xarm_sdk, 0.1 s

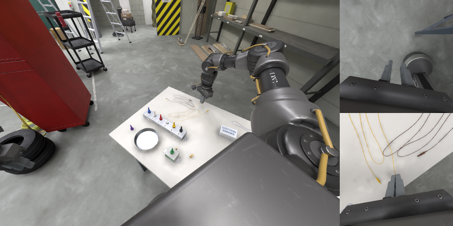R 514 -564 46, -1 0 -100, 99 -14 -1, 1. L 531 354 142, 0 0 -100, -31 -95 0, 22. Base. Head -32 48. Camera 118 -43 599, 57 -35 -74, -53 -85 0
right.set_servo_cartesian([513.8, -564.2, 45.5, -179.7, 0.3, 81.7])
right.set_gripper_position(10)
left.set_servo_cartesian([530.7, 354.4, 141.6, 179.9, 0.1, -17.8])
left.set_gripper_position(172)
base.move(0.0, 0.0, 0.0)
head.move(-32.0, 47.9)

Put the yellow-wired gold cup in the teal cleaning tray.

right.set_servo_cartesian([506.7, -564.5, 99.3, -179.7, 0.3, 78.2])
right.set_gripper_position(1)
left.set_servo_cartesian([530.1, 354.9, 141.8, 179.9, 0.0, -17.8])
